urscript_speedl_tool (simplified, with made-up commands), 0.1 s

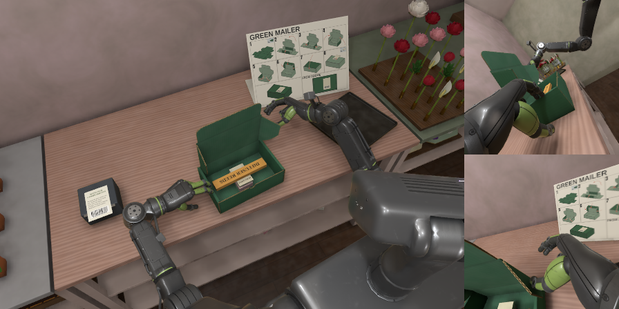R 87 818 762, -80 59 -12, -15 0 99, 57, tips 15 12 124, 24 83 125, 6 84 126, -9 40 66, -21 39 60. L -152 922 518, 54 76 35, -65 65 -41, 65, tips 15 -7 125, 23 -85 125, 6 -88 125, -10 -40 66, -22 -39 59. Base. Camera 1806, -5 80 60, 100 6 0

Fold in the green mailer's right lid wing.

right: speedl(in_tool([0.040, -0.017, 0.058, 0.54, 0.01, -0.34]), a=5)
right: rq_move(93)
right: set_thumb([0.000, 0.000, 0.000])
right: set_index([0.000, 0.000, 0.000])
right: set_middle([0.000, 0.000, 0.000])
right: set_ring([0.000, 0.000, 0.000])
right: set_little([0.000, 0.000, 0.000])
left: speedl(in_tool([0.002, -0.004, 0.001, 0.00, 0.00, 0.00]), a=5)
left: rq_move(122)
left: set_thumb([0.000, 0.000, 0.000])
left: set_index([0.000, 0.000, 0.000])
left: set_middle([0.000, 0.005, -0.010])
left: set_ring([0.000, 0.000, 0.000])
left: set_little([0.000, 0.000, 0.000])
set_base([0.000, 0.000, 0.00])
